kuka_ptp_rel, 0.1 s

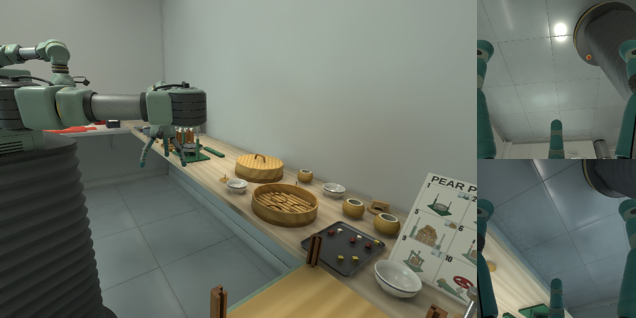R joints 93 59 -89 123 -123 113 108, 403 -274 209, 0 0 -100, -17 99 0, 142, tips 0 -82 147, 71 41 147, -71 41 147. L joints 129 60 -105 120 -105 119 -72, 376 299 351, 0 0 -100, 0 -100 0, 142, tips 0 82 147, 71 -41 147, -71 -41 147. Torso joints 415. Base. Camera -188 -900 490, 84 45 -30, 48 -87 5

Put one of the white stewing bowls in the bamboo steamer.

SET_base({forward 13.9, left -28.7, turn_left 1.63})
